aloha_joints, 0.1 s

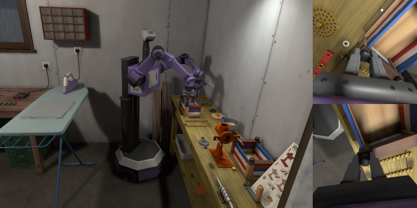R joints 145 -5 27 101 -1 -55 121, 474 -58 120, 0 0 -100, 94 34 0, 25. L joints 118 45 60 107 -47 -90 -128, 485 186 119, 0 0 -100, -49 -87 0, 25. Torso joints 657. Base. Camera 873 -1642 760, -37 85 -38, 91 41 4
[2.057, 0.793, 1.043, 1.871, -0.827, -1.576, -2.235, 0.27, 2.538, -0.083, 0.475, 1.755, -0.012, -0.964, 2.108, 0.27, 0.657, 0.000, 0.000, 0.000]

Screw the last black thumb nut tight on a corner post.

[2.059, 0.795, 1.043, 1.873, -0.827, -1.577, -2.234, 0.00, 2.514, -0.034, 0.515, 1.757, -0.100, -0.983, 1.919, 0.00, 0.656, 0.000, 0.000, 0.000]
